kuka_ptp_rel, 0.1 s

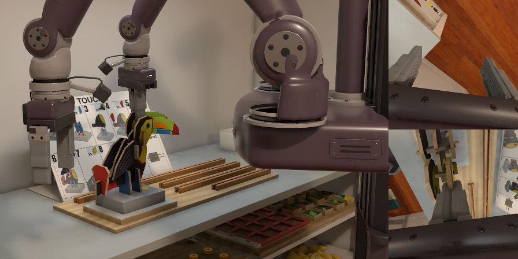R joints 16 16 35 92 -8 36 115, 426 -315 1031, 0 -8 -100, 82 -57 5, 5. L joints -2 26 22 98 0 34 2, 452 174 1017, 0 0 -100, 0 100 0, 94. Torso joints 801. Base. Camera 73 1065 1267, 15 -97 -19, -99 -15 0

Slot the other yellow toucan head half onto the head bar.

R: PTP_REL {A1 0.13, A2 0.12, A3 0.29, A4 0.09, A5 0.08, A6 -0.71, A7 -0.14}
R: GRIP(0.1)
